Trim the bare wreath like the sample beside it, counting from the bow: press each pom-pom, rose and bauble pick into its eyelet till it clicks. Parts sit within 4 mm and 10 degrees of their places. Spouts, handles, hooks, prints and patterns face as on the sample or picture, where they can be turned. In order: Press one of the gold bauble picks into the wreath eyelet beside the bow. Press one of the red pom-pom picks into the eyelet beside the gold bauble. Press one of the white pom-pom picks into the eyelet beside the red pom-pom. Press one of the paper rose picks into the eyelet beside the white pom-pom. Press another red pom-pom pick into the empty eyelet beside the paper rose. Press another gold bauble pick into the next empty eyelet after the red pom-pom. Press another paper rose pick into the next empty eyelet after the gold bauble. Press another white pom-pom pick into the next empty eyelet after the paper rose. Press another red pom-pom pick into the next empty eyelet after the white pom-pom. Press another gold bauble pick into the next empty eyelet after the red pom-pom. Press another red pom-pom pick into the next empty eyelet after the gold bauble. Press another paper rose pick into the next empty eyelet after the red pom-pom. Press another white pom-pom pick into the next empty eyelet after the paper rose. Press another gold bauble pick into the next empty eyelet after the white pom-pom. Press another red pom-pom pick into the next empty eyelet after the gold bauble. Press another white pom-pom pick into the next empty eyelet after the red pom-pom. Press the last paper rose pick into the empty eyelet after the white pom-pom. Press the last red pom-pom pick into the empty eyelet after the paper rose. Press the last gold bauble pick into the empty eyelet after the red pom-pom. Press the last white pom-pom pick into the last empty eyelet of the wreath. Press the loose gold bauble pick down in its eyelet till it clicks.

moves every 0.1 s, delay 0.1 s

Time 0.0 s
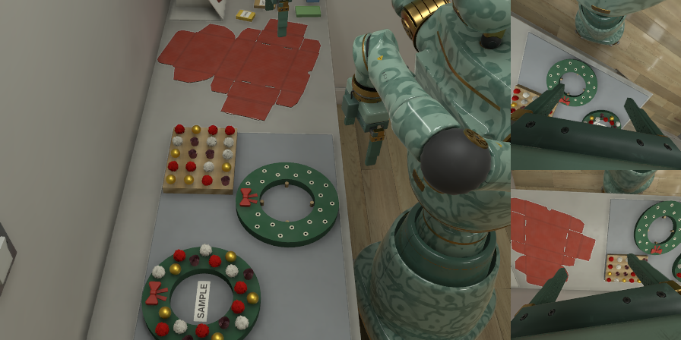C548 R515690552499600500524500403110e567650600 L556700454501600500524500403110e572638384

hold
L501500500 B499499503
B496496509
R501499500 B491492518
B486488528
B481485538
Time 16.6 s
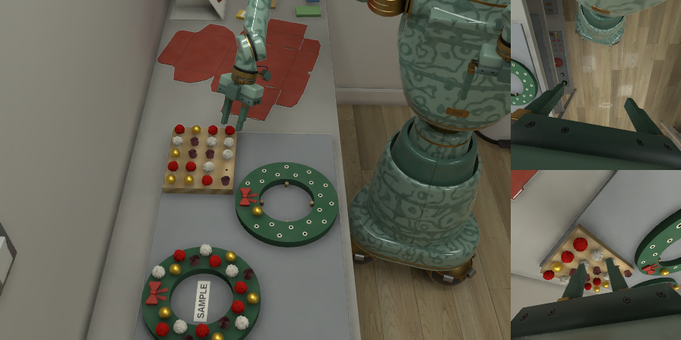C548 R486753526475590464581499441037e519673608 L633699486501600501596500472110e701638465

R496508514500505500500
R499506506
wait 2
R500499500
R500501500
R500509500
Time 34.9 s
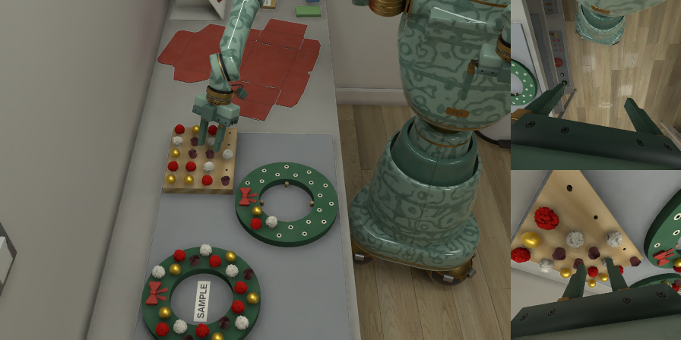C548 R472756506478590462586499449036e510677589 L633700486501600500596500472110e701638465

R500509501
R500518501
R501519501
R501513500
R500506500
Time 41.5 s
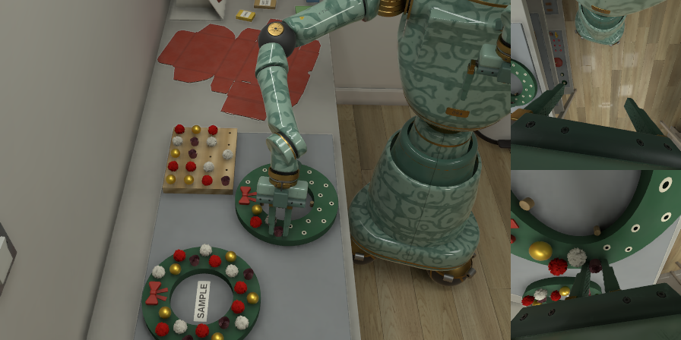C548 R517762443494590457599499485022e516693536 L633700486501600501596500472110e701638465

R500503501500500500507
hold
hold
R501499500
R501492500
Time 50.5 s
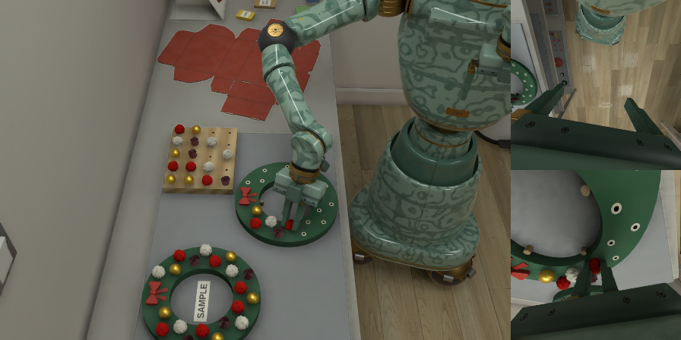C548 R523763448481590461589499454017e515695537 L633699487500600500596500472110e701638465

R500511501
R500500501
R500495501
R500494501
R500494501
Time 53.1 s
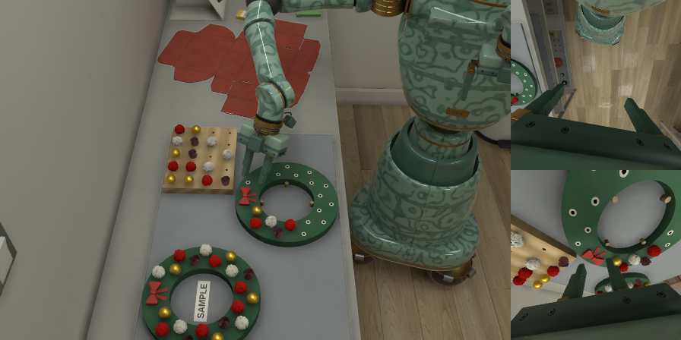C548 R498752481477590463584499445037e508683571 L633700486501600501596500472110e701638465

R469499542500503500500
R469500541500504500500
R468499542500504500500
R468500542500503500500
R468499543500503500500
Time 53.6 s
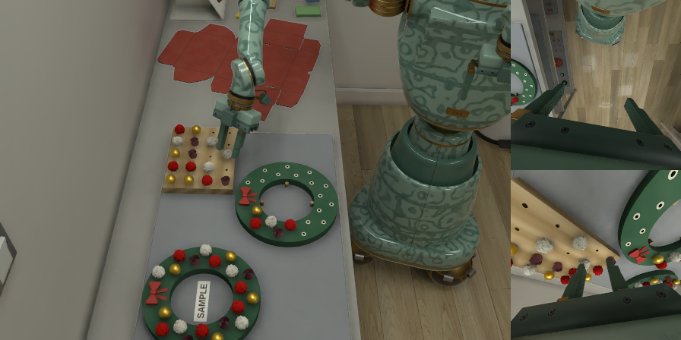C548 R481752503475590464580499440037e510677589 L633700486501600501596500472110e701638465

R468499543500504500500
R469499542500504500500e508494522
R470500540501503500500
R473502535500503500500
R478505529500503501500
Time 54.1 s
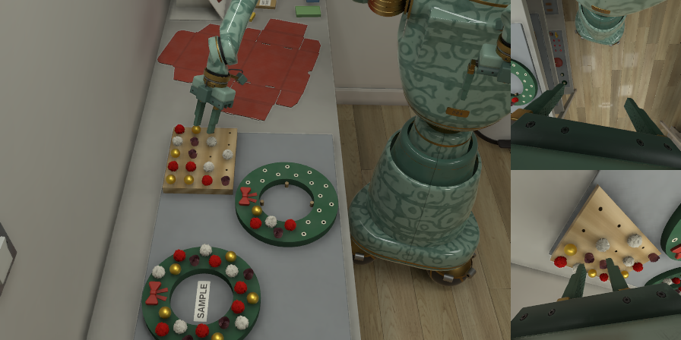C548 R465753524473590466577498436037e514673599 L633700486501600501596500472110e701638465

R485507520500503501500
R492508511
R497505505501501500500
hold
hold
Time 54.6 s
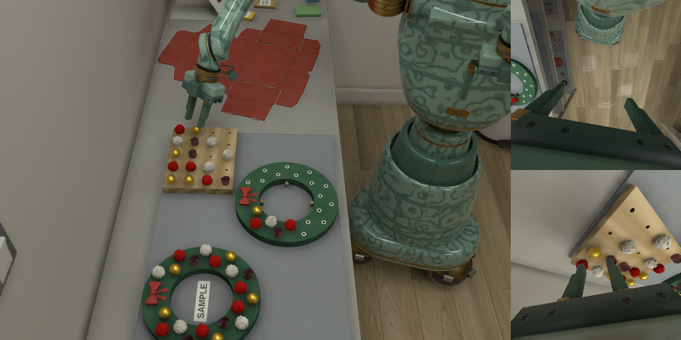C548 R461756530472590467574499433037e515673600 L633700486501600501596500472110e701638465

R501510500
R501519500
R500519500
R500513501
R501506501
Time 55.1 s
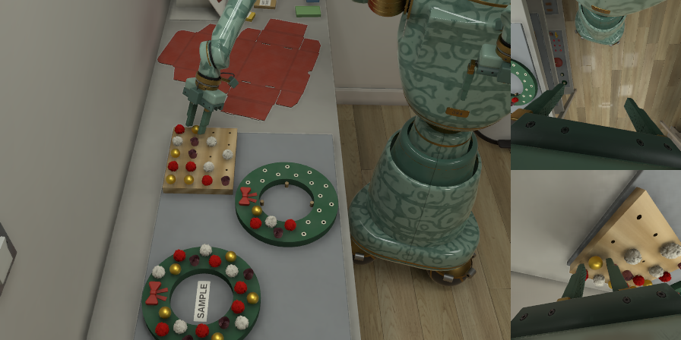C548 R461763530472590467575499433037e513674597 L633700486501600501596500472110e701638465

hold
hold
R500499500499500500494
hold
R500499501500500500494
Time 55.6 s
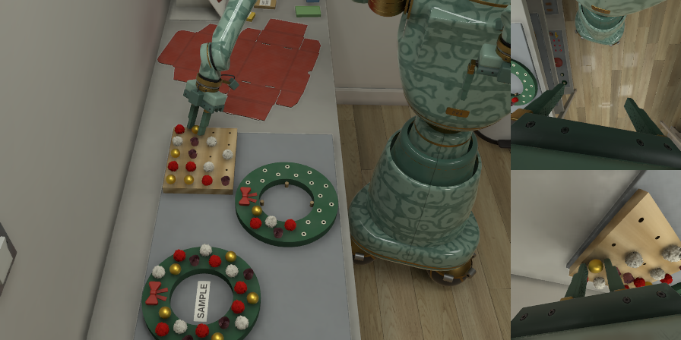C548 R461763530472590467575499433031e513674597 L633700486501600500596500472110e701638465

hold
R500500500500500500494
hold
R501498500
R500493500
R500486500500500500494
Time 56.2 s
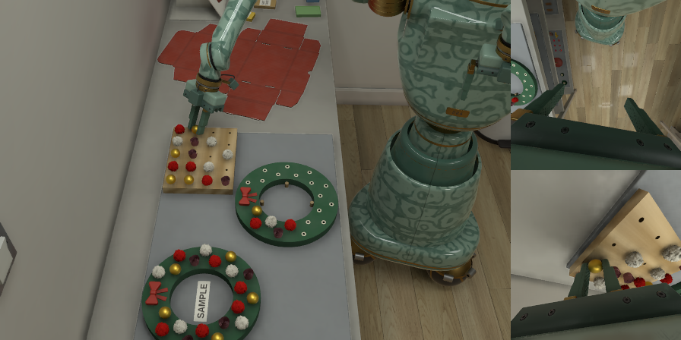C548 R461763530472590467575499433024e513674597 L633700486501600501596500472110e701638465

R502477498500495500500
R505470494500491500500
R515472482500489500500
R526479469500488500500e499502498
R532489460500487500500e496507492
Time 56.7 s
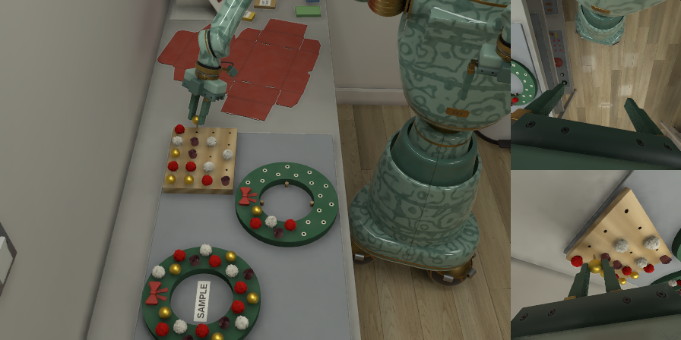C548 R465750525476590464582499443024e515672600 L633699487501600500596499472110e701638465

R534496457500487500500
R535499457499488500500
R535500459499488500500
R535500458500488499500
R535500457500488500500
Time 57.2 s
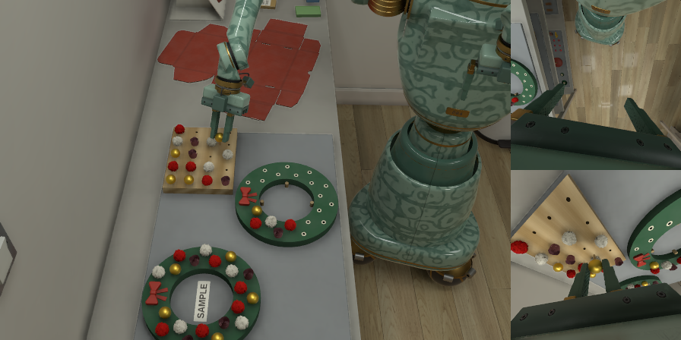C548 R483749503484590459593499463024e511676590 L633700486501600500596499472110e701638465

R535500457500488500500
R534500458499488500500
R534500459500488500500
R535499458500488500500
R535499458500488500500
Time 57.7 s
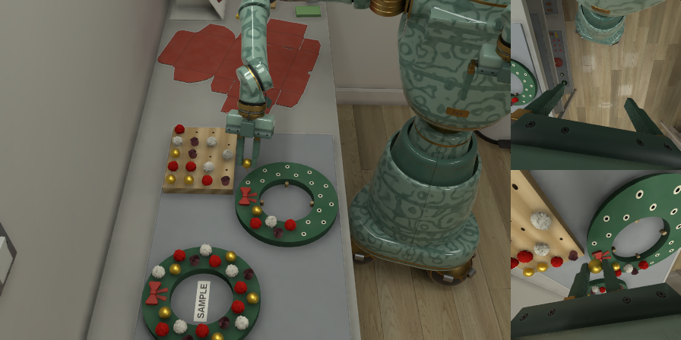C548 R501749481494590457599500485024e508682573 L633700486501600500596499472110e701638465

R535500458499488500500
R535499458499488500500e503507459
R535499458500488500500e505504458
R534499458500488500500
R533502460500488500500
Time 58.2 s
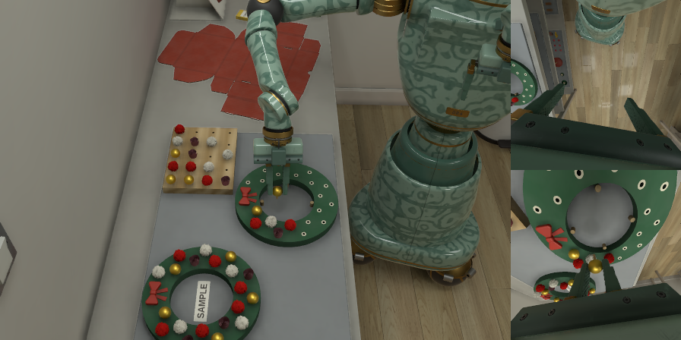C548 R520749458503590457600499507024e510686550 L633700486501600500596499472110e701638465

R529506466499488500500
R523512474499488500500
R514514485499490500500
R507513493500493500500
R502507498500496500500
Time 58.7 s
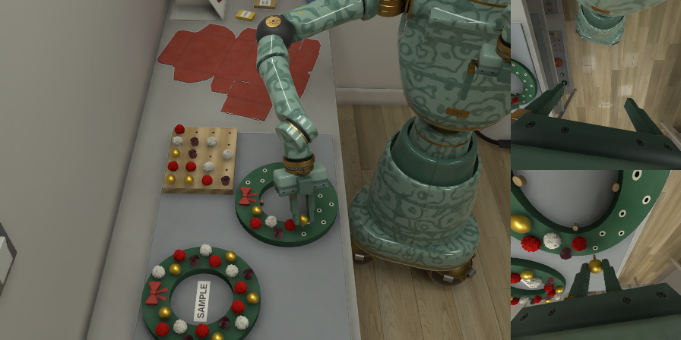C548 R531754444512590458596500527024e515691537 L633700486501600500596500472110e701638465

hold
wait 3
R500500501
hold
R499499501
R499499501
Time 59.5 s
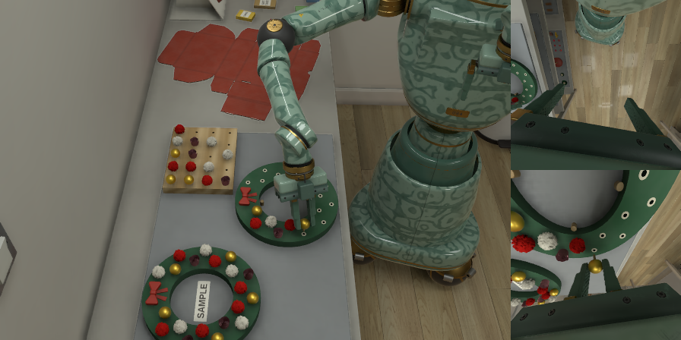C548 R532755444513590458596500529024e515692537 L633700486501600501596500472110e701638465

hold
hold
R501503501
R501506501
R501508501
R500509500
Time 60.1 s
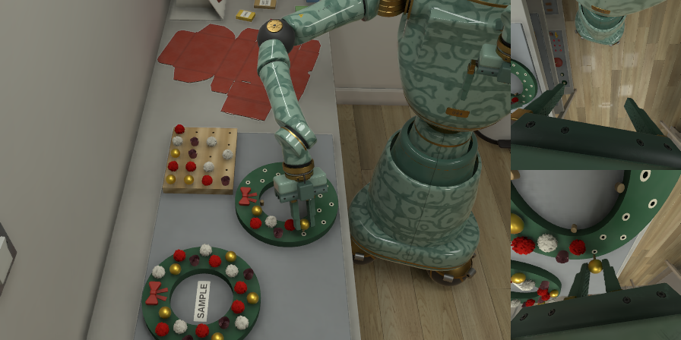C548 R532757444513590458596500529024e515693537 L633700486501600501596500472110e701638465

R501512500
R500514500
R500516501
R500514501
R499514501
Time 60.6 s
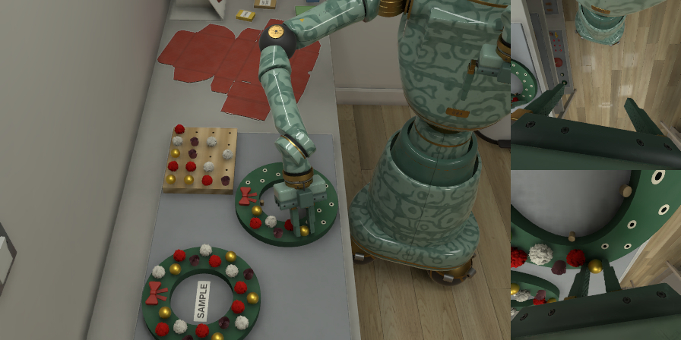C548 R532763444513590458596499529024e516695536 L633699486501600500596500472110e701638465

R499515501
R499505501
R499495501
R499493501
hold
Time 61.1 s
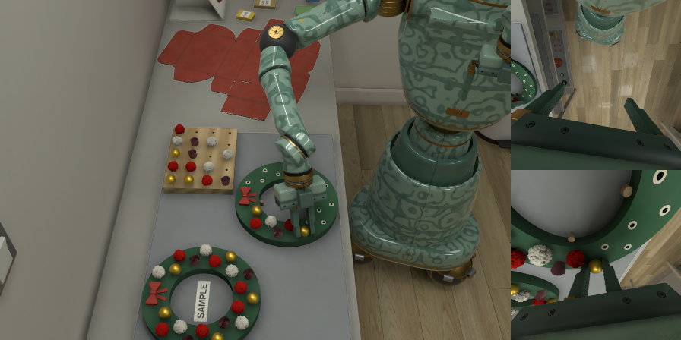C548 R532762444513590458596499529024e516695537 L633700486501600501596499472110e701638465

hold
hold
R500492500
R500485501
R500487501
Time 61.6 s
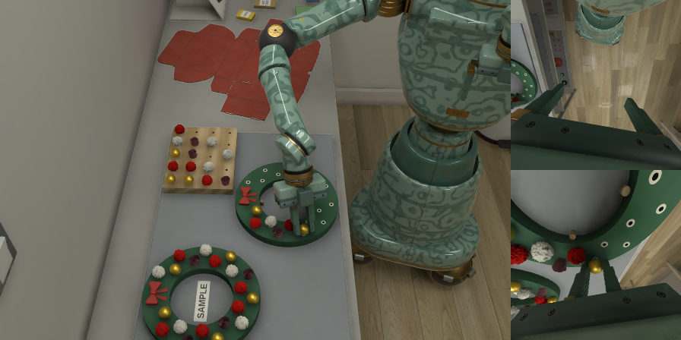C548 R532759444513590458596500529024e515693537 L633700486501600501596500472110e701638465

hold
R500503500
R500508500
R501511500
R501513501
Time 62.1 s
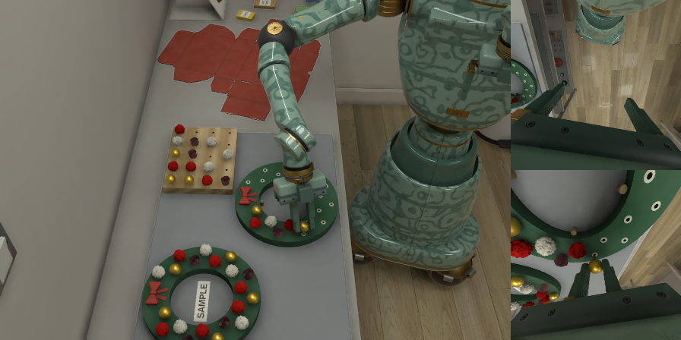C548 R532759444513590458596499529024e516694537 L633700486501600501596500472110e701638465

R500516501
R500518501
R500517501
R500519501
R500508501e501499498
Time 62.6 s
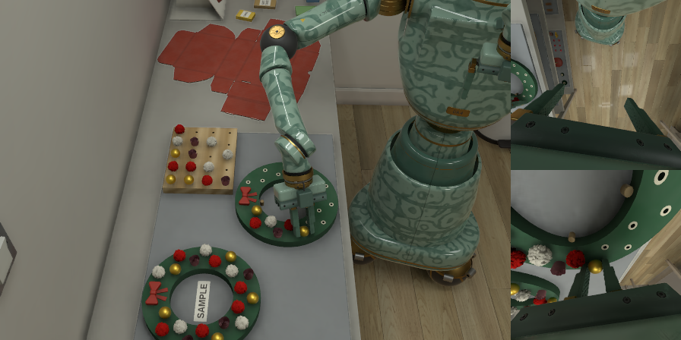C548 R532763444513589456596500529024e516696537 L633699487500600500596500472110e701638465

R500496502e498492499
R500493501
hold
R500494501
hold
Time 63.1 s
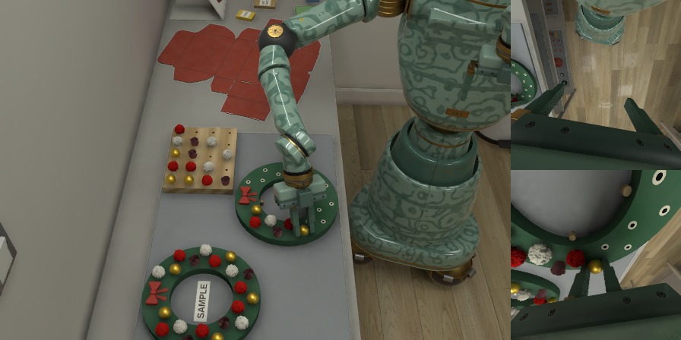C548 R532761444513590458596500529024e516694537 L633699486501600500596500472110e701638465

hold
hold
R500502501
R500505501500500500510
R500505501500500500507
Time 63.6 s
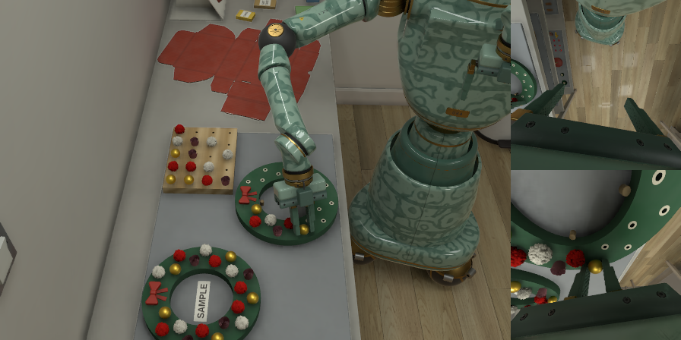C548 R532762444513590458596500529024e516695536 L633699486501600500596500472110e701638465

hold
hold
R501498500
R501491500
R499483501500501500506
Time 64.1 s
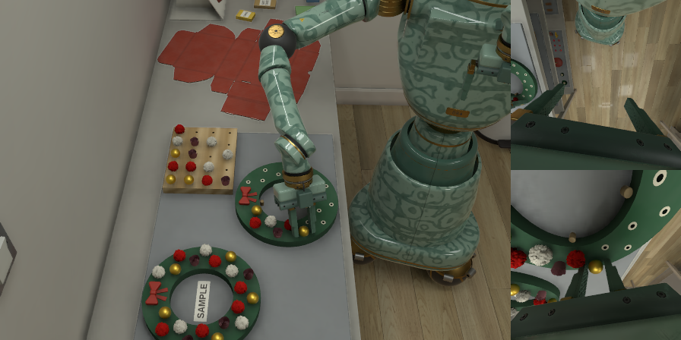C548 R532762444513590458596499529031e516694537 L633700486501600501596500472110e701638465

R493476506500505500500
R485474512500510500500
R475481520500513500500
R468491526500513500500
R465497529500513500500
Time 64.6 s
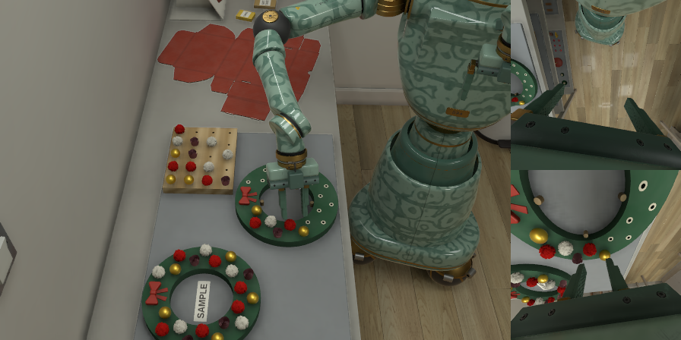C548 R522752451506590456599500512037e511689546 L633700486501600501596500472110e701638465

R464499530500512500500
R465500529500512500500
R465500529500512500500
R465500529500513500500
R465500529500513500500
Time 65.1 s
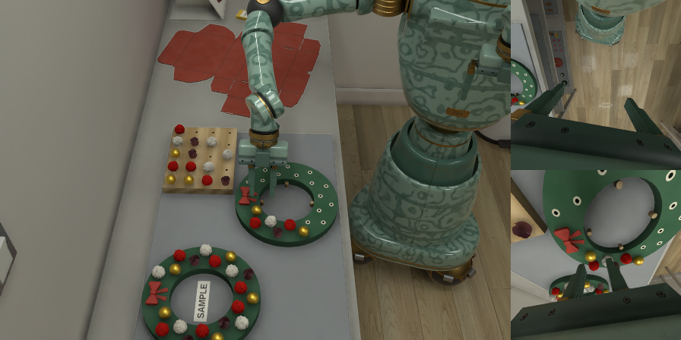C548 R503752467496590456599499489037e508686562 L633700486501600501596500472110e701638465

R465500530501513500500
R465500529501512500500
R468502526500513500500
R473505522500512500500
R482507516500510500500
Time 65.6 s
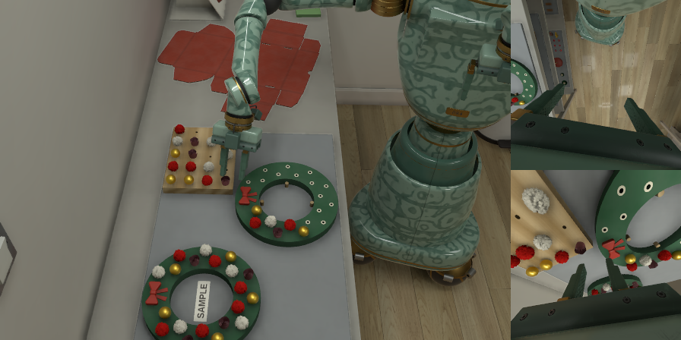C548 R486753481487590458594499467037e508683572 L633700486501600501596500472110e701638465

R490507509500508500500
R496505504
hold
hold
hold
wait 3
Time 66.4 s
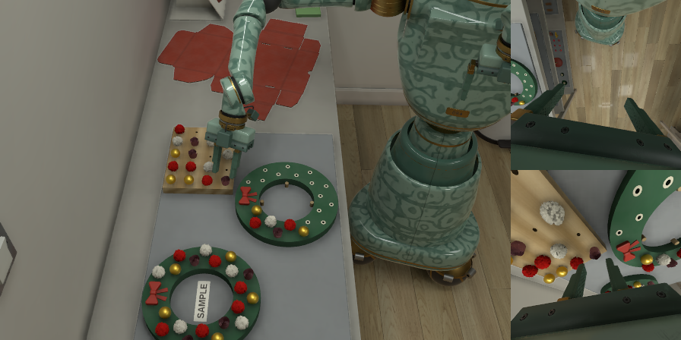C548 R483755483484590460592499460037e508684573 L633700486501600500596500472110e701638465

hold
R501509500
R501518500
R501519500
R500514501500501501500
hold
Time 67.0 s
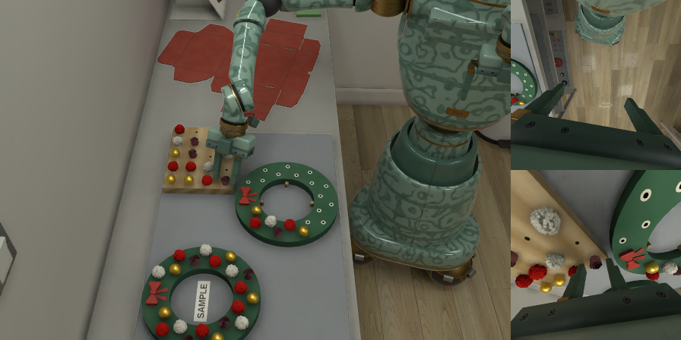C548 R483763483483590460592499460037e508686571 L633700486501600501596500472110e701638465

R500501501500500500500
hold
R500500500500500500494
hold
R501499500500500500494
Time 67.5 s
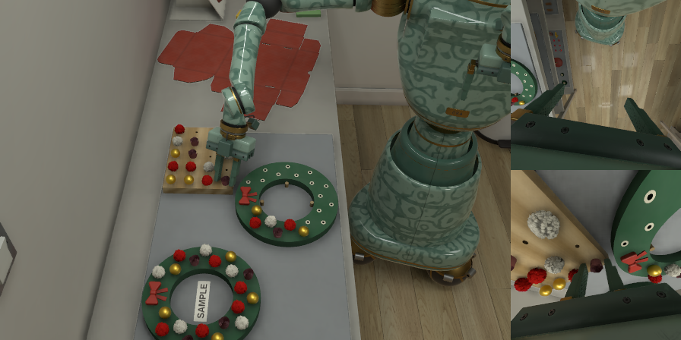C548 R483763483483590460591499460031e508686570 L633700486501600501596500472110e701638465

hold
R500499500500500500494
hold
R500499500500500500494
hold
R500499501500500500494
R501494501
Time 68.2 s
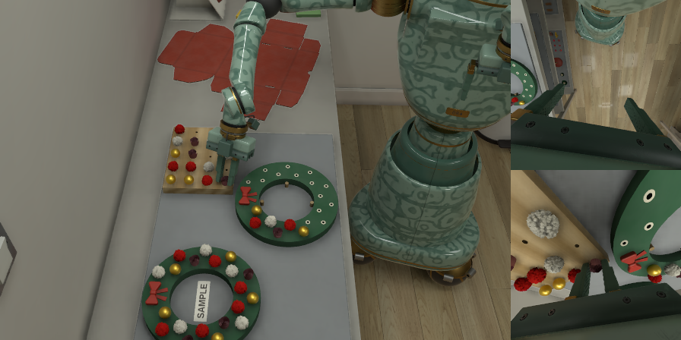C548 R483763483483590460592499460022e508686570 L633700486501600501596500472110e701638465

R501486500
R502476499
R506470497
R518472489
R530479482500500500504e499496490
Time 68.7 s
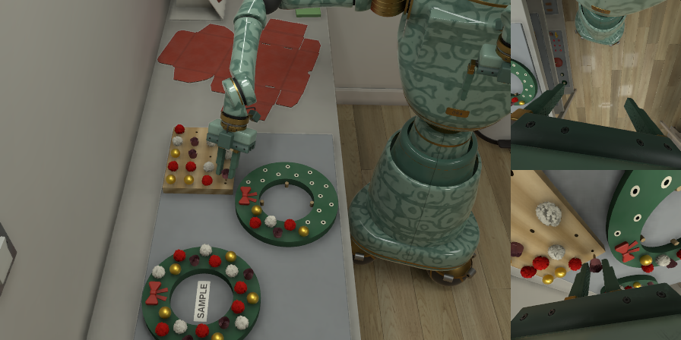C548 R485753482483590460591499460023e508683572 L633700486501600500596499472110e701638465

R539489476
R542495475500500500504
R543499475
R543500475
R543500475
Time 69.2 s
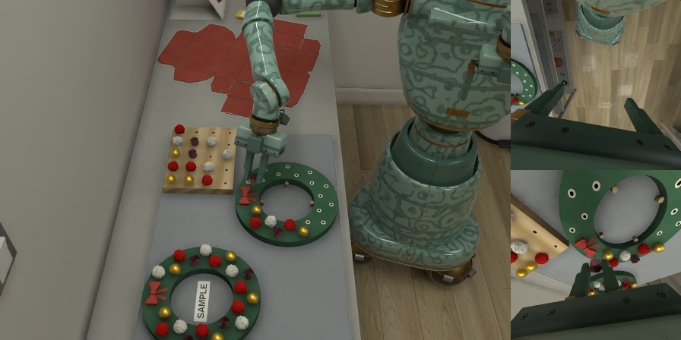C548 R506748469483590460591499459022e508685561 L633700486501600500596499472110e701638465

R542500475
R542500476
R542502476e509504466
R536507479
R528512484
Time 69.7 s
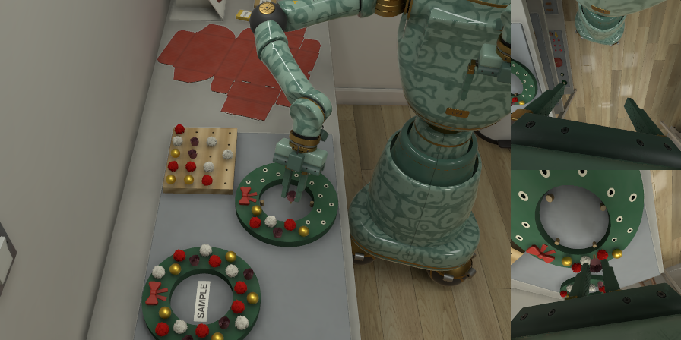C548 R528749456483590460591499460022e512688544 L633699486501600500596499472110e701638465

R518515491
R509513495
R503508499
hold
R500500501
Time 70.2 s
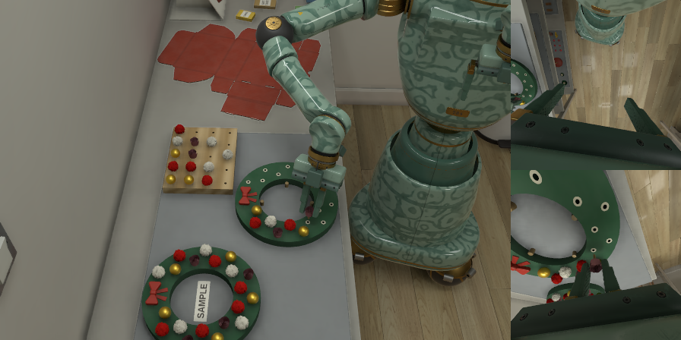C548 R534755453484590460591499460022e514691539 L633700486501600500596500472110e701638465

hold
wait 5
R499502501
R499506501
R500509501
R501510500
